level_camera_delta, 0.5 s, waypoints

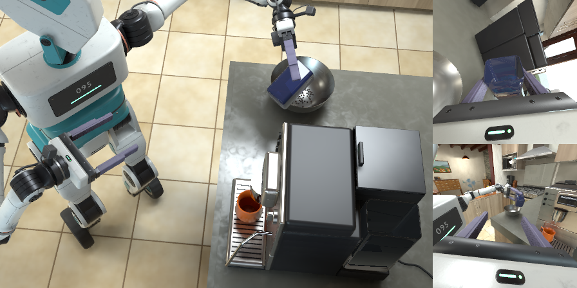R -232 1154 685, 73 19 66, 64 17 -75, 96. L 245 1255 926, 18 32 -93, -20 -91 -35, 85. Camera 2421, 1 87 49, 100 -1 0

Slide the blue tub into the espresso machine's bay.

R599570535484525510500 L453504448525526443496
